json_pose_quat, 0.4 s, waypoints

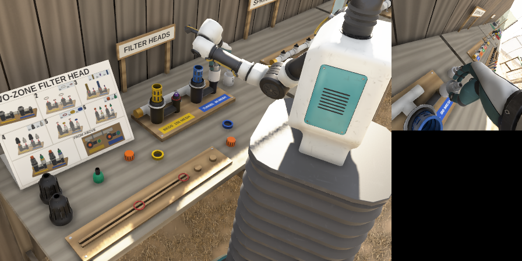R 474 -485 151, -1 0 -100, -5 -100 0, 36, tips 15 22 124, 23 72 126, 6 72 125, -10 41 63, -22 40 57. Base. Camera -16 839 987, 29 -70 -65, -90 -43 6
{"arm": {"position": [0.474, -0.485, 0.151], "rotation": [0.001, 1.000, -0.027, -0.004], "gripper": 0.036, "thumb": [0.015, 0.022, 0.124], "index": [0.023, 0.072, 0.126], "middle": [0.006, 0.072, 0.125], "ring": [-0.010, 0.041, 0.063], "little": [-0.022, 0.040, 0.057]}, "base": [0.000, 0.000, 0.000]}

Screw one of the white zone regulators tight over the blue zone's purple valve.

{"arm": {"position": [0.473, -0.484, 0.152], "rotation": [-0.002, 0.923, 0.385, -0.001], "gripper": 0.035, "index": [0.024, 0.072, 0.125], "ring": [-0.010, 0.040, 0.066], "little": [-0.022, 0.040, 0.058]}}
